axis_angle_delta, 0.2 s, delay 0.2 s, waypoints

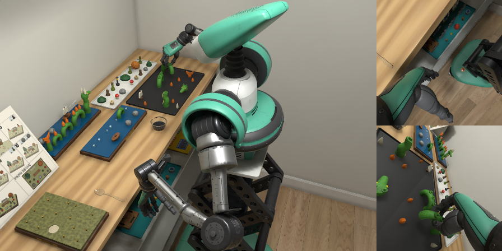R 507 -555 91, 27 -13 -95, 59 80 6, 14, tips 14 30 124, 24 59 126, 6 60 125, -10 42 56, -22 42 51. L 181 268 -28, -61 10 -78, -74 26 61, 96, tips 15 12 123, 21 -106 124, 4 -106 125, -13 -107 122, -28 -104 102. Base. Camera -190 1032 1035, 27 -74 -62, -94 -35 1

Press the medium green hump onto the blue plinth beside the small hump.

right position: 1.2 9.0 4.2; rotation: 0.08 0.02 -1.00 10.5; gripper: 0.0; thumb: 0.3 2.2 -0.8; index: -0.2 -1.3 -0.5; middle: 0.0 -1.0 -0.4; ring: 0.0 0.0 0.0; little: 0.1 -0.1 0.1
left position: 0.0 0.0 0.0; rotation: 0.10 -0.99 0.08 0.6
base: 0.0 0.0 0.0
